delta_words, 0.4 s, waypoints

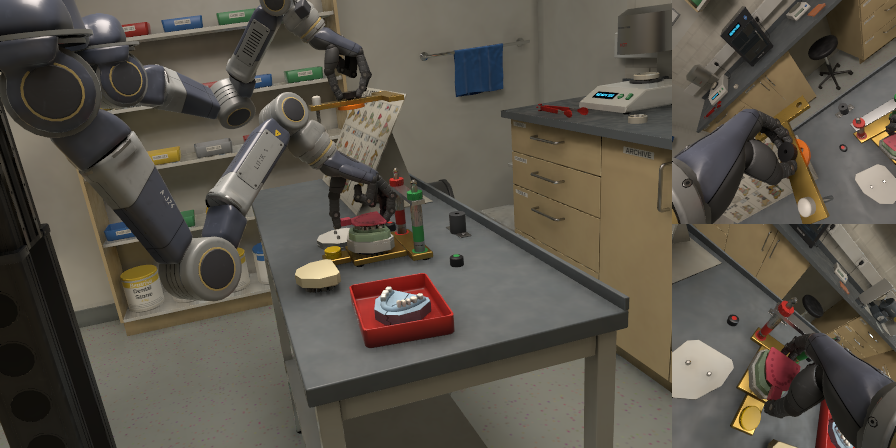R 6 312 971, 0 100 -1, 98 0 19, 76, tips 15 1 124, 24 92 125, 6 92 125, -10 43 56, -22 42 51. L 16 100 1176, 0 100 0, -98 0 -19, 23, tips 15 -25 125, 24 -64 125, 6 -64 125, -10 -43 56, -22 -42 51. Base. Camera 393, -4 31 95, 99 13 0

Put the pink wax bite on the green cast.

R left 1 up 9 near 1 tipaway 0 open 9t500495500i500505500m500505500r500499500l500500500 L up 1 close 15t502481495i498511496m500508497r500500500l501501501 B500500500
